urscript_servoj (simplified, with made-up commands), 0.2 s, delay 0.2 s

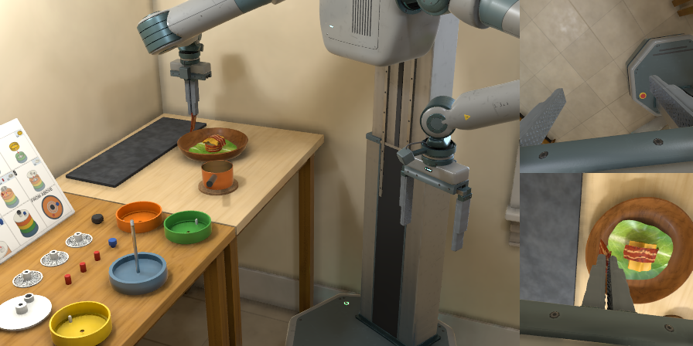R joints 71 18 118 113 -63 -79 14, 223 -639 133, 1 -1 -100, -46 89 -1, 4. L joints 1 84 -45 141 49 -69 62, 266 405 153, 0 0 -100, 0 -100 0, 128. Torso joints 902. Base. Camera 1279 1197 877, -53 -74 -42, -80 59 -3
right: servoj([1.2365, 0.3076, 2.0546, 1.9801, -1.1067, -1.3705, 0.2482])
right: rq_move(247)
left: servoj([0.0170, 1.4654, -0.7871, 2.4666, 0.8638, -1.2119, 1.0751])
left: rq_move(0)
set_torso([0.902])
set_base([0.000, 0.000, 0.0000])

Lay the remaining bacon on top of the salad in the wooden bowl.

right: servoj([1.1873, 0.2099, 2.1741, 2.0843, -0.9729, -1.3484, 0.1900])
right: rq_move(243)
left: servoj([0.0159, 1.4668, -0.7875, 2.4663, 0.8636, -1.2089, 1.0749])
set_base([0.000, 0.000, 0.0003])
